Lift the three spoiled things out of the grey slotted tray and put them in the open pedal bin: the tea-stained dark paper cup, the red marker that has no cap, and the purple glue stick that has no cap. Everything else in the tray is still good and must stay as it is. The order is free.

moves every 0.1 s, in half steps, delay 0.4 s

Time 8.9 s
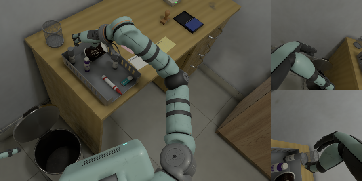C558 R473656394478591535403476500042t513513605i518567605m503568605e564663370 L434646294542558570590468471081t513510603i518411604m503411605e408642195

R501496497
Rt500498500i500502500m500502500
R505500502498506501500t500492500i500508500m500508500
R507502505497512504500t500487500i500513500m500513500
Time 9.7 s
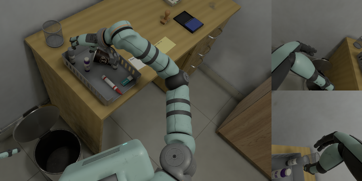C558 R473657392477591533403475504052t512507605i518572606m503572606e564663369 L434646294542558570590468471081t513510603i518411604m503411605e408642195

R513508514494534505500
R515508513494534505500
R514506511495534504500
R514508511495534504500
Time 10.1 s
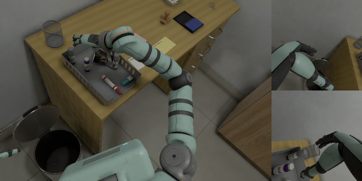C558 R475659395481592534407472524073t512496605i518583606m503582606e568663369 L434645294542558570590468471081t513510603i518411604m503411605e408642195

R512506512496534506500
R512508510496534506500
R512506507496534506500
R512506507496534506500
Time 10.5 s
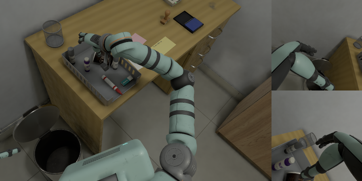C558 R478662398486593534418470549074t512496605i518583606m503582606e569662369 L434645294542558570590468471081t513510603i518411604m503411605e408642195

R512506510498534505500
R511508508498534505500
R511508508498534505500
R511506508498534505500
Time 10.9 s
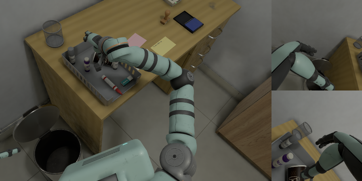C558 R481664400490594534435468569074t512496605i518583606m503582606e569661369 L434646294542558570590468471081t513510603i518411604m503411605e408642195

R510506506498534505500
R510508506500534504500
R508510507500534504500
R508508507501534506500
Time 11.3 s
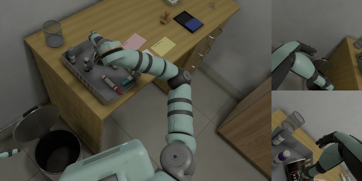C558 R483667403495594534457467584074t512496605i518583606m503582606e566661369 L434646294542558570590468471081t513510603i518411604m503411605e408642195

R510512506501534506500
R510514506502532504500
R506516508502524504500
R505516506501514502500
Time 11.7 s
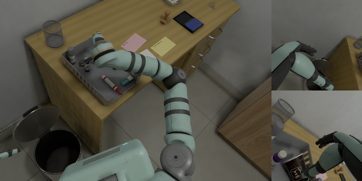C558 R485669405500594534482467593074t512496605i518583606m503582606e561661370 L434646294542558570590468471081t513510603i518411604m503411605e408642195

R504510503500508500500
hold
hold
R503510501
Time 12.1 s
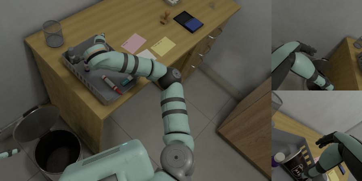C558 R487673407504594534503466594074t512496605i518583606m503582606e557662370 L434646294542558570590468471081t513510603i518411604m503411605e408642195

R503526507
R504544513499498503500
R505556520
R505556520
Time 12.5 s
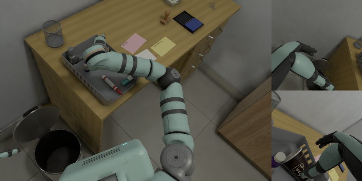C558 R487675408505594534505466594074t512496605i518583606m503582606e556662370 L434645294542558570590468471081t513510603i518411604m503411605e408642195

R504550518
R503540512
R503526507
R502512504
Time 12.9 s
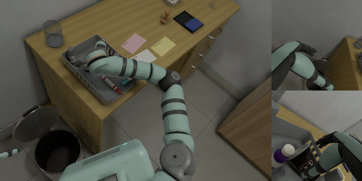C558 R488686411504594534504466594074t512496605i518583606m503582606e558667370 L434646294542558570590468471081t513510603i518411604m503411605e408642195

hold
hold
hold
Rt500505500i500495500m500495500
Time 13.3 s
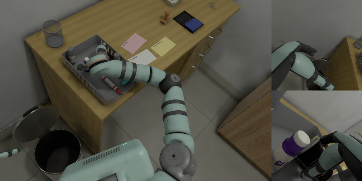C558 R488694414504594534504466594074t512496605i518583606m503582606e560671370 L434646294542558570590468471081t513510603i518411604m503411605e408642195

Rt500511500i500490500m500490500
Rt500511500i500489500m500489500
Rt500511500i500490500m500489500
Rt500501500i499500500m500501500
Rt500504500i500499500m500502499
hold
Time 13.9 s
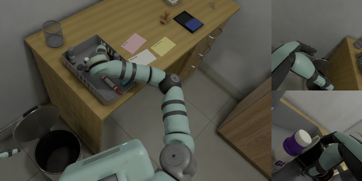C558 R488694414504594534504466594061t513503605i518576606m503576606e560671370 L434646294542558570590468471081t513510603i518411604m503411605e408642195

Rt501507500i500495500m500497499
hold
hold
Rt500507500i500495500
R501488497
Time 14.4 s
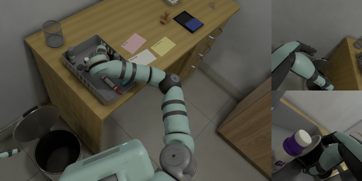C558 R488694414504594534504466594055t512506605i518574606m503574605e560671370 L434646294542558570590468471081t513510603i518411604m503411605e408642195

R501472497m500498500
R500446496i500495500
R497420490500496500500
R491408478498490501500
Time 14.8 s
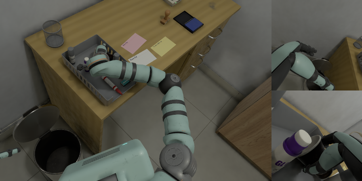C558 R488694414504594534504466594053t513507605i518572606m503572605e560671370 L434646294542558570590468471081t513510603i518411604m503411605e408642195

R483404461497486504500e484462499
R473414444498480505500
R465432428496472506500
R459454415495468507500
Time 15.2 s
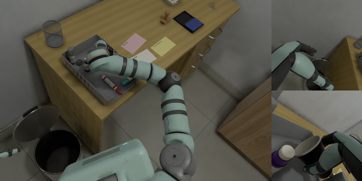C558 R487684414504594533503466594052t512508605i518572605m503572605e559667370 L434646294542558570590468471081t513510603i518411604m503411605e408642195

R458476409497466508500t500506500i500495500m500497500
R458496405497464508500
R458512405497464508500
R459526406499464507500
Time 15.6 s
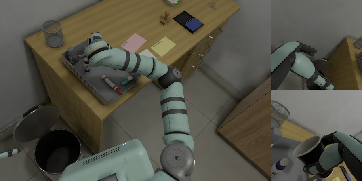C558 R481666402495595531489468594051t512508605i518571606m503571605e556660369 L434646294542558570590468471081t513510603i518411604m503411605e408642195

R462538407500466509500
R467548409500466509500
R472560414501468506500t501507500
R477570420503470505500
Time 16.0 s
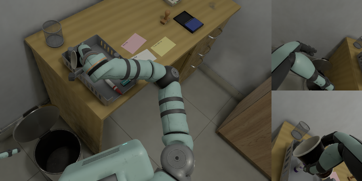C558 R471665382482595527467468589050t512508605i518571606m503570605e553660369 L434646294542558570590468471081t513510603i518411604m503411605e408642195

R482576426503472505500
R486582435502476504500
R490588443501478502500
R494592447501480502500
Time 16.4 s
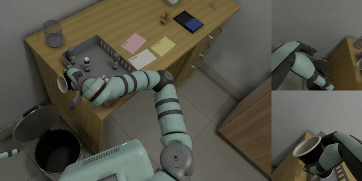C558 R463675362471593522447465577049t512509605i518570606m503570605e549668369 L434646294542558570590468471081t513510603i518411604m503411605e408642195

R498596454501484502500
R497598461501486502500
R497598466503490501500e511558481
R498600472502492499500e510552480
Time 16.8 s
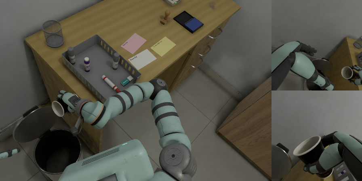C558 R459694348464592518434462565048t513509605i518570606m503570605e548682368 L434646294542558570590468471081t513510603i518411604m503411605e408642195

R497602475e509550478
R495602480498498501500e504550476
R490602485498500501500e500548473
R486602489497502499500e491548469
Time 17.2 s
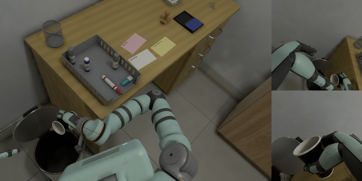C558 R457716339462591516428460557048t513510605i518570606m503570605e550697364 L434645294542558570590468471081t513510603i518411604m503411605e408642195

R480600492497506499500e485546465
R478602495496510502500e478546464
R475600499496512502500e474542459
R472598502496512502500e470540457
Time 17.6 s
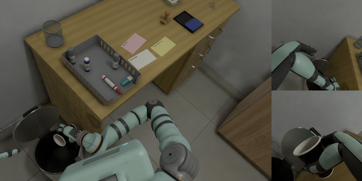C558 R456740334462591514427461556048t513510605i518570606m503570605e551708358 L434646294542558570590468471081t513510603i518411604m503411605e408642195

R473598504495514503500e466536452
R476600505495514503500e462534449
R477598507496512502500e459530447
R481598507496510502500t500506499i499495500m500497500e455528444
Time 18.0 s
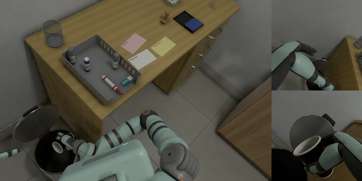C558 R451764333463592515431462561048t513510605i518570606m503570605e547718349 L434646294542558570590468471081t513510603i518411604m503411605e408642195

R487594506498508501500e456522441
R491576504498506501500e459516447
R495554503
R499530503
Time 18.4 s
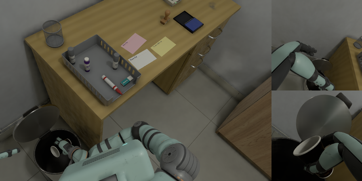C558 R445787334463592515437463569048t513510605i518570606m503570605e539726338 L434646294542558570590468471081t513510603i518411604m503411605e408642195

R501508502
R503498501
hold
hold
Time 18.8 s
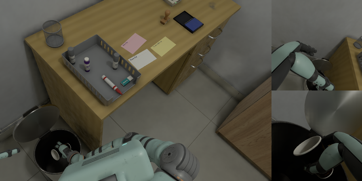C558 R442806335463592515440464571047t513510604i517569606m503569605e531730327 L434646294542558570590468471081t513510603i518411604m503411605e408642195

hold
hold
R501496502
hold
R501496502
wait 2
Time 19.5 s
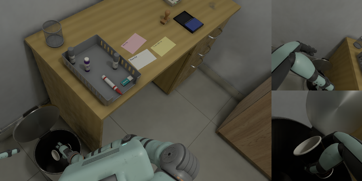C558 R442807335463592515440464572047t513510604i517569606m503569605e531731326 L434646294542558570590468471081t513510603i518411604m503411605e408642195

Rt499504500i500497500m500499500
Rt500501500i500499500
Rt500499500i500501500m500501500
Rt500499500i500502500m500502500
Rt500498500i500502500m500503500
Rt500498500i500503500m500503500
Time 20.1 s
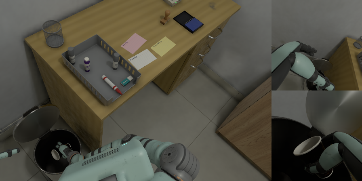C558 R442807335463592515440464572046t513510604i517569606m503569605e530731326 L434646294542558570590468471081t513510603i518411604m503411605e408642195

Rt500494500i500506500m500506500
Rt500489500i500511500m500510500
Rt501485500i500512500m500514500
hold
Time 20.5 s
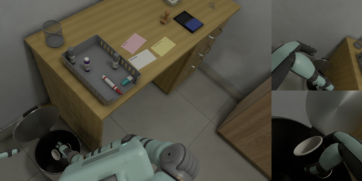C558 R442807335463592515440464572050t512508604i517571606m503571605e530731326 L434646294542558570590468471081t513510603i518411604m503411605e408642195

Ri500505499
Rt500498500
hold
hold
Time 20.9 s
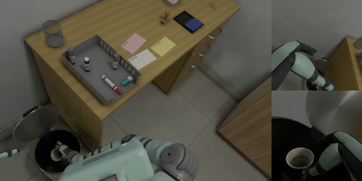C558 R442807335463592515440464572070t512498605i517582606m503580606e530731326 L434646294542558570590468471081t513510603i518411604m503411605e408642195

hold
hold
R502476499m500499500
R504456498t500506501i500497500m500494500
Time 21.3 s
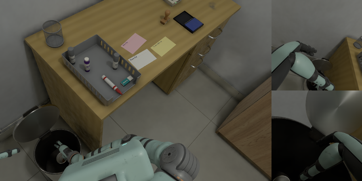C558 R442807335463592515440464572081t513491604i517584606m503586605e530731326 L434646294542558570590468471081t513510603i518411604m503411605e408642195

R506432499498502501500t500511501i500492500m500488500
R511412499498504501500t500512500m500488500e530484543
R518402496498506501500t500510500m500488500e532484542
R522398494496508502500t500509500i501495499m500495500e534488534
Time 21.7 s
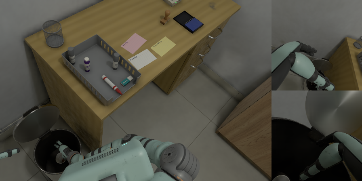C558 R442805335463592515440464572081t513492604i517584606m503586605e531730327 L434646294543558570590468471081t513510603i518411604m503411605e408642195

R527396496496508502500t500504500i500493499m500495500e535492527
R530396497496508502500t500503500i500498500e532494520
R532398498496508502500t500502500i500497500e528496516
R533396500499506503500i500499500e525494515
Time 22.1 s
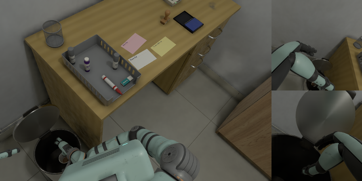C558 R445788335463592515443465574058t513504605i517576606m503574605e539728336 L434645294542558570590468471081t513510603i518411604m503411605e408642195

R532396502t500505499i500496499m500498499e519490515
R529396504504500498500t500501500i500498500m500499500e511486517
R524396508505494497500t500503500i500498500m500499500e507480523
R520396513508490498500t500498500i500501500m500501500e504470531
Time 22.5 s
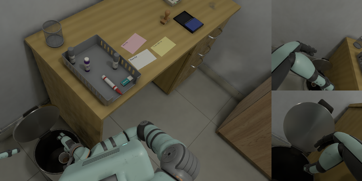C558 R451766334463592514447467578049t513509605i518572606m503569605e547726341 L434646294543558570590468471081t513510603i518411604m503411605e408642195

R516394519510486497500e499460538
R513394523511482495500i500501500e499450543
R511396523513478494500e499440547
R510396526514474493500e503428552
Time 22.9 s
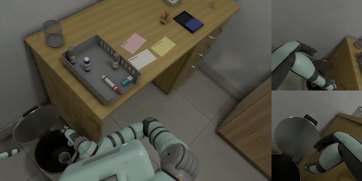C558 R457743335463592515446466577044t513511605i518568605m503568605e551723346 L434646294543558570590468471081t513510603i518411604m503411605e408642195

R509398531516474492500e508420549
R509400536518472491500e515414544
R509402536517472489500e521414539
R510406539516472488500
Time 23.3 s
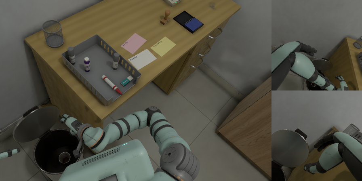C558 R460720340464592518435462566046t513510605i518569605m503569605e551712355 L434646294542558570590468471081t513510603i518411604m503411605e408642195

R511410541516472488500
R513416545516472488500
R515420550517474485500
R520424555518476482500
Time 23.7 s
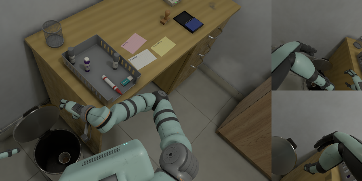C558 R462699348467591523420460545047t513510605i518569605m503569605e554694365 L434646294542558570590468471081t513510603i518411604m503411605e408642195

R525428561518476482500
R530434566517476481500
R533446573518478478500
R534458579518482478500
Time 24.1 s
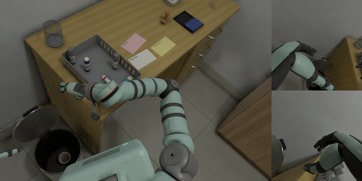C558 R464680358471592528409465522047t513510605i518569605m503569605e561678369 L434646294542558570590468471081t513510603i518411604m503411605e408642195

R530484581516486479500e496496500
R526508576513488480500
R516524557509492487500
R504528531
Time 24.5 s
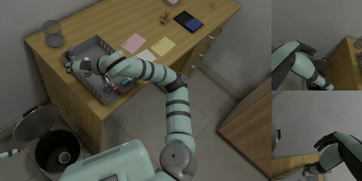C558 R471666373480591535403478501047t513510605i518569605m503569605e565667369 L434645294542558570590468471081t513510603i518411604m503411605e408642195

R501518511
R501504502
hold
R501496497
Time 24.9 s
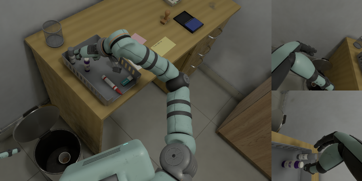C558 R477667390488590542401492490047t513510605i518569605m503569605e566667369 L434646294542558570590468471081t513510603i518411604m503411605e408642195

hold
hold
hold
R502496495
hold
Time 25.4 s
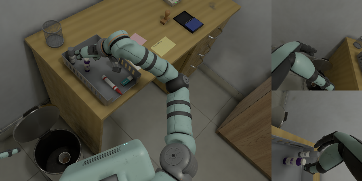C558 R476670392489590542401492490047t513510605i518569605m503569605e566669369 L434646294542558570590468471081t513510603i518411604m503411605e408642195

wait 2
R499510503
R497526508
R494542516
R493554523
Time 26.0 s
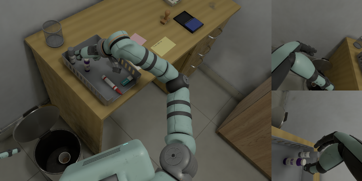C558 R476670391489590543401492490047t513510605i518569605m503569605e566669369 L434645294542558570590468471081t513510603i518411604m503411605e408642195

R494556525
R495550522
R497536517
R498524510
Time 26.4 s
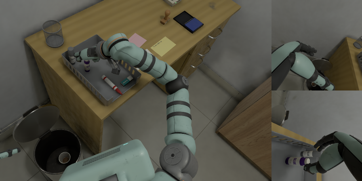C558 R476676393489590542401492490047t513510605i518569605m503569605e567672369 L434646294542558570590468471081t513510603i518411604m503411605e408642195

R500512504
hold
hold
hold
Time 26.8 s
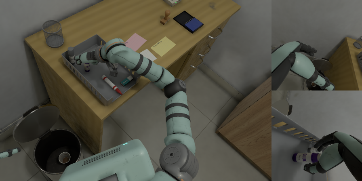C558 R474687399489590542401492490047t513510605i518569605m503569605e567678369 L434646294542558570590468471081t513510603i518411604m503411605e408642195

Rt500505500i500495500m500495500
hold
Rt500505500i500495500
Rt500504500i500495500m500495500
Rt500504500i500495500m500496500
Rt500504500i500494500m500496500
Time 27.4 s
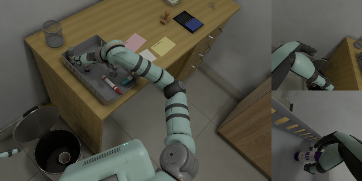C558 R474689399489590542401492490045t513510605i518568605m503568605e567679368 L434646294542558570590468471081t513510603i518411604m503411605e408642195

Rt500504500i500494500m500496500
Rt500504500i500494500m500496500
Rt500504500i500494500m500496500
Rt499505500i500494500m500496500
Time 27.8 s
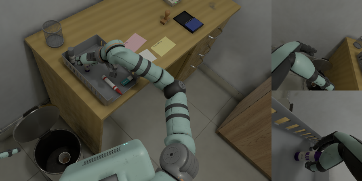C558 R474689399489590542401492490033t513516605i518562605m503562605e567679368 L434646294542558570590468471081t513510603i518411604m503411605e408642195

Rt499505500i500494500m500496500
Rt499500500i500499500m500496501
Rm500495500
Rt501506499i500495499m500500499
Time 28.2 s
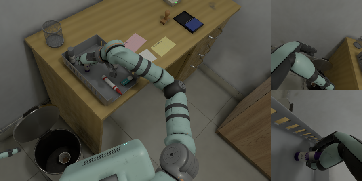C558 R474689399489590542401492490023t513520605i517555606m503557605e567679368 L434646294542558570590468471081t513510603i518411604m503411605e408642195

Rt501512498i500492498m500500499
Rt501513497m500500499
Rm500498499
Ri499492497m500496499
